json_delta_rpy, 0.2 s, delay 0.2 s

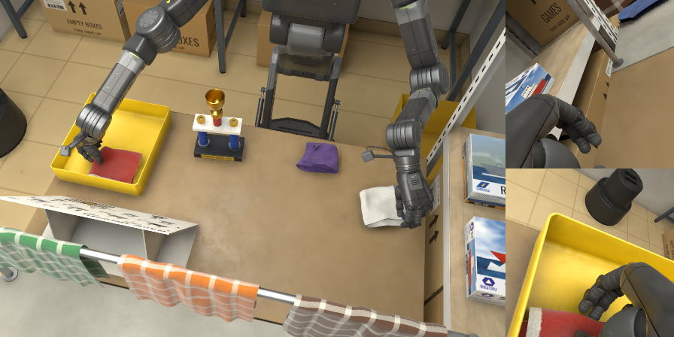R 540 -543 39, 8 20 -98, -36 -91 -22, 18, tips 15 33 123, 24 67 125, 6 64 125, -9 40 63, -22 39 57. L 576 353 113, 21 11 -97, -87 -43 -24, 20, tips 15 -29 124, 23 -65 125, 6 -64 125, -10 -41 65, -21 -39 60. Base. Camera 1177 70 1173, -53 -11 -84, -22 98 1

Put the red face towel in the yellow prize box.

{"right": {"position": {"x": -1.6, "y": 1.6, "z": 17.6}, "rotation": {"roll": -0.2, "pitch": 0.0, "yaw": 0.9}, "grip": 0.24, "thumb": {"thumb_x": -0.1, "thumb_y": -4.9, "thumb_z": 1.0}, "index": {"index_x": 0.0, "index_y": -1.1, "index_z": 0.0}, "middle": {"middle_x": 0.0, "middle_y": 2.4, "middle_z": 1.0}, "little": {"little_x": -1.0, "little_y": 0.0, "little_z": 1.2}}, "left": {"position": {"x": 0.3, "y": 0.4, "z": -0.3}}}
